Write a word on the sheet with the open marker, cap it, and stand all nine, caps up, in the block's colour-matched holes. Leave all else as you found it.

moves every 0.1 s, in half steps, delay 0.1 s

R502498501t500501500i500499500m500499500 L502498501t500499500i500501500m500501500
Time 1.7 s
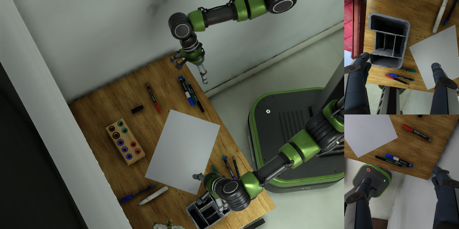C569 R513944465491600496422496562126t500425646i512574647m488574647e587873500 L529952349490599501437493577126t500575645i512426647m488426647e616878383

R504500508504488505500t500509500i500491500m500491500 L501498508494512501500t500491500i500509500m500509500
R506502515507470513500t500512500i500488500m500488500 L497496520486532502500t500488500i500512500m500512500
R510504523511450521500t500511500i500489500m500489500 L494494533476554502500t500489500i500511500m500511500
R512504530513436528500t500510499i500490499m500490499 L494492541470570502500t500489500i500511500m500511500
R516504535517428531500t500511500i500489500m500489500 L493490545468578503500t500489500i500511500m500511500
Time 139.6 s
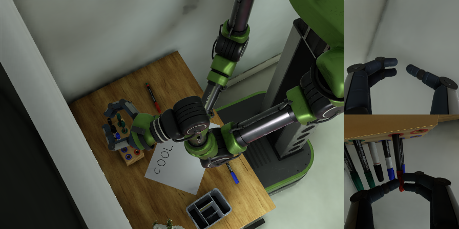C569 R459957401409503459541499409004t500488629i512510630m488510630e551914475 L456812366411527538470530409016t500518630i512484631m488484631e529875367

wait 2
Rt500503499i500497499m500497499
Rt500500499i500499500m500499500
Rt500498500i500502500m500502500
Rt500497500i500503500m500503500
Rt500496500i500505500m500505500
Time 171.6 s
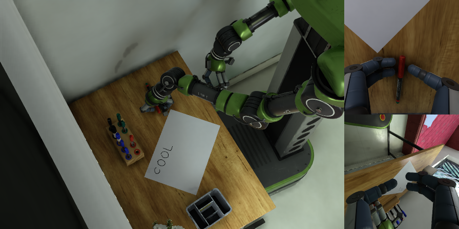C569 R538971454499567425558440445016t500483630i512516631m488516631e618887523 L482988443500600500408500461023t500520629i512480630m488480630e570907409

Li500505500m500505500
Lt500495500
Lt500495500i500505500m500505500
Lt500496500i500505500m500505500
Lt500495500i500505500m500505500
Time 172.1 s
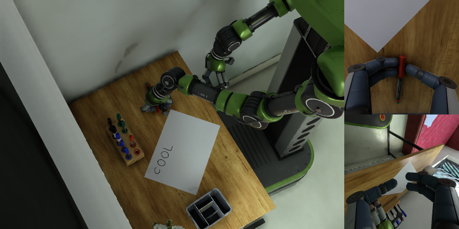C569 R538971454499567425558440445016t500483630i512516631m488516631e618887523 L482988443500600500408500461011t500514629i512486630m488486630e570907409

Lt500495500i500505500m500505500
Lt500499499i500501499m500501499
L501500498t500497497i500502498m500502498
Lt500495496i500504497m500504497
Lt500494496m500505497
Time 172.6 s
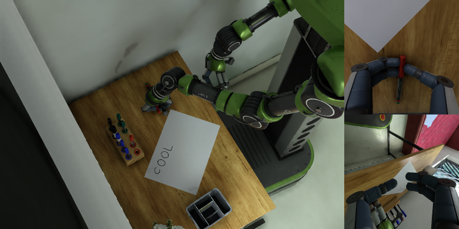C569 R538971454499567425558440445016t500483630i512516631m488516631e618887523 L482988443500600500408500461006t500512629i512489630m488488630e570907409

Lt500497499i500503499m500503499
Lt500498499i500502499m500502499
hold
hold
L501486498
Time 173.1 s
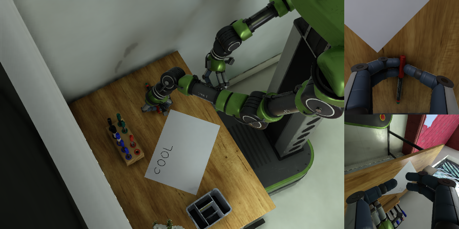C569 R538971454499567425558440445016t500483630i512516631m488516631e618887523 L482988443500600500408500461006t500512629i512489630m488489630e570907409

L501472498503498500500
L501460498508490496500
L500458497516480492500
L499462494528464484500
L499468492538450477500
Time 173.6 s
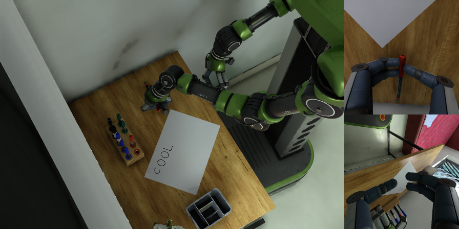C569 R538971454499567425558440445016t500483630i512516631m488516631e618887523 L482981443503600508412507452005t500512628i512489630m488489630e570908407

L499472492547440473500
L500474490549436470500
L503472490549436470500
L504470488550438468500
L504470488549438467500
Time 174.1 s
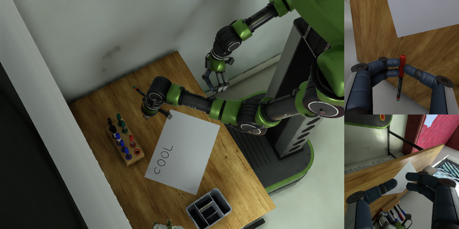C569 R538971454499567425558440445016t500483630i512516631m488516631e618887523 L482975442511588547447545428005t500512628i512489630m488489630e566907402

L505470487550438465500
L507468485550438465500
L508468483550440465500
L508468481548440464500
L506468479548442464500m500502499
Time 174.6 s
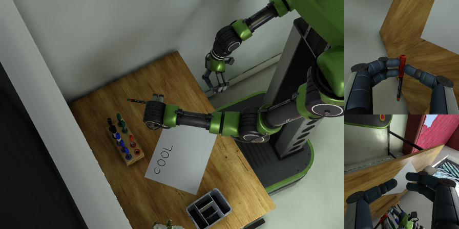C569 R538971454499567425558440445016t500483630i512516631m488516631e618887523 L483968440501562579497579438005t500512628i512489630m488489630e568908395

L506466477550442463500
L507464475550442463500
L507462472551442461500
L505462471551442461500
L503462467552444462500i500502499
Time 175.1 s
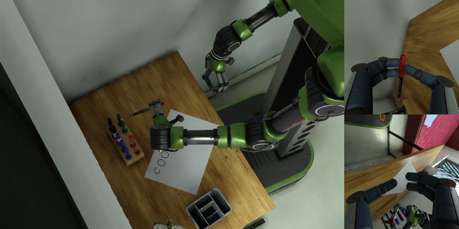C569 R538971454499567425558440445016t500483630i512516631m488516631e618887523 L483960435476532591541589479005t500512628i512489630m488489630e574911389

L501462463551444464500t500498500
L499460456553444465500
L495460451553444465500
L492462445554442466500i500503499m500503499
L487464442553442468500t500497498
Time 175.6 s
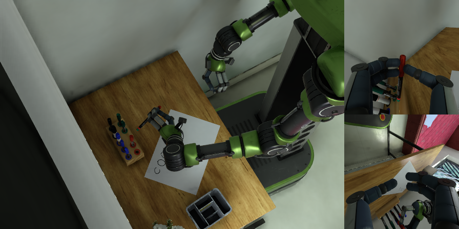C569 R538971454499567425558440445016t500483630i512516631m488516631e618887523 L481951425443509582561571534005t500512629i512489630m488489630e585914387

L484464436553442468500t500496498i500504499
L477466432553444471500t500495497i500504498m500504498
L471468427552444472500
L465472422551442474500t500495497i500505497m500505497
L456476420550442478500
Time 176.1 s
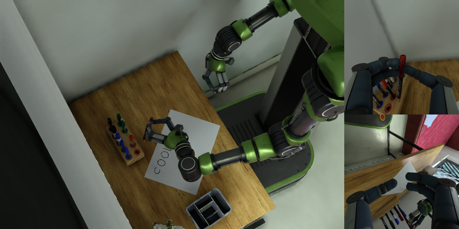C569 R538971454499567425558440445016t500483630i512516631m488516631e618887523 L475943409414499552548535580004t500511628i512490630m488490630e595915387

L449482422549442480500
L446490433544446483500
L451500446538454484500
L467514467525468491500
L484524485
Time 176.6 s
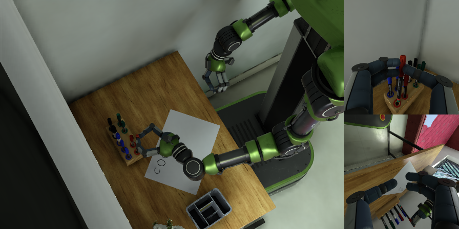C569 R538971454499567425558440445016t500483630i512516631m488516631e618887523 L464942395401501517517502599004t500511628i512490630m488490630e596915388

L495522496
L500510500
L502502501500500500500
hold
hold
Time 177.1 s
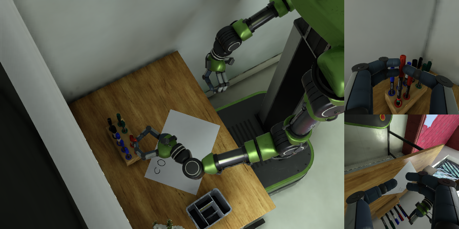C569 R538971454499567425558440445016t500483630i512516631m488516631e618887523 L463945394401501514514501599004t500511628i512490630m488490630e595915388

hold
hold
L500498500
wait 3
L500504500498500499500
L499510502
L499512502498502499500
L500510500
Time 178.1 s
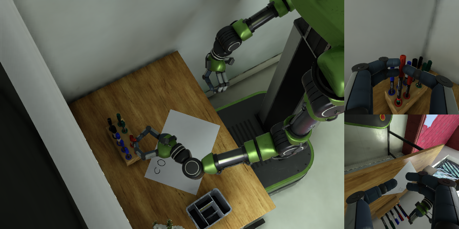C569 R538971454499567425558440445016t500483630i512516631m488516631e618887523 L463946394401501514514501599004t500511628i512490630m488490630e595915388

L501508498
L501508498
Lt500496499i500506497
L500504500
hold
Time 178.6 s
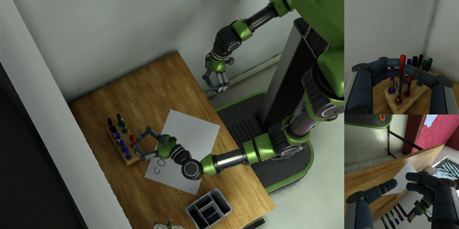C569 R538971454499567425558440445016t500483630i512516631m488516631e618887523 L463948394401501515515501599004t500511629i512490630m488490630e594915387

hold
hold
L502512501
L502526501
L503538500
L501542498
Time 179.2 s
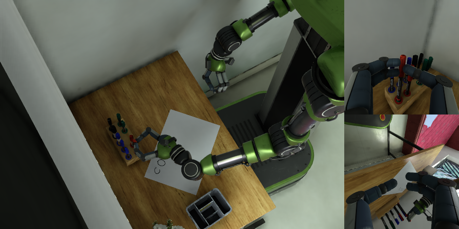C569 R538971454499567425558440445016t500483630i512516631m488516631e618887523 L463950394401501515515501599004t500511629i512490630m488490630e592915387

L501536498
L500528500
L502514501
hold
hold
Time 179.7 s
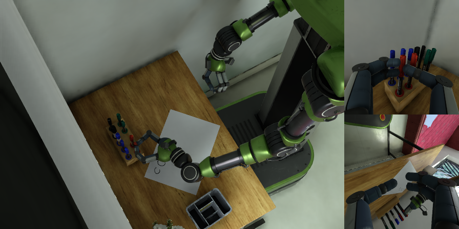C569 R538971454499567425558440445016t500483630i512516631m488516631e618887523 L463957394401501515515501599004t500511629i512490630m488490630e589915386

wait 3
Lt500497498i500504497m500504498
Lt500499499i500502499m500501499
Lt500501500i500499500m500499500
Lt500502500i500498500m500498500
Lt500503500i500496500m500496500
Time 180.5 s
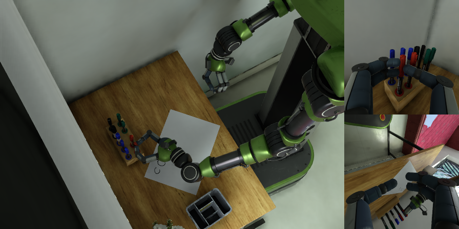C569 R538971454499567425558440445016t500483630i512516631m488516631e618887523 L463957394401502515515501599006t500512629i512489631m488489630e589915386

Lt500504500i500495500m500495500
hold
Lt500503500
L503498500
L512494497
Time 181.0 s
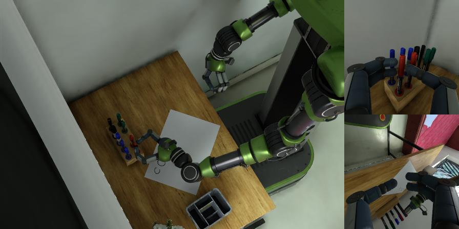C569 R538971454499567425558440445016t500483630i512516631m488516631e618887523 L463957394401501515515501599016t500517629i512484631m488484630e589915386

L526490495
L539484495498500499500
L548480494493502499500
L548474494473510499500
L548474494449518501500
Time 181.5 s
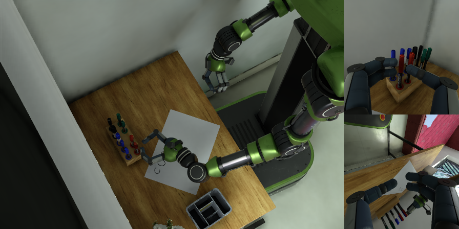C569 R538971454499567425558440445016t500483630i512516631m488516631e618887523 L471954393401503516517506598016t500517629i512484631m488484630e598916388

L550476491430526499500
L554482486424528497500
L557486479422530495500
L560490476422532493500
L564494474423532491500
